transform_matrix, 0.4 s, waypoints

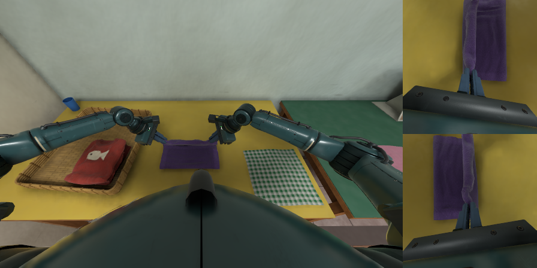R 489 -50 94, 16 47 -87, 95 17 26, 5. L 488 174 89, 16 -48 -86, -95 17 -26, 5. Base. Head 0 50. Camera 106 0 588, 64 0 -77, 0 -100 0
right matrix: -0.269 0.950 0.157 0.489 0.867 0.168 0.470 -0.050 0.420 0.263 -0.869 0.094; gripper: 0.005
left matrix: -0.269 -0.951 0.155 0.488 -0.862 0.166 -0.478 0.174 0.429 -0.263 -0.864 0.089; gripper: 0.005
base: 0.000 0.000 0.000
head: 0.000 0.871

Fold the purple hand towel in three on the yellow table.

right matrix: -0.509 0.856 0.093 0.456 0.778 0.411 0.475 -0.050 0.368 0.314 -0.875 0.064; gripper: 0.000
left matrix: -0.507 -0.857 0.089 0.458 -0.775 0.408 -0.483 0.174 0.378 -0.314 -0.871 0.063; gripper: 0.000
head: 0.000 0.869
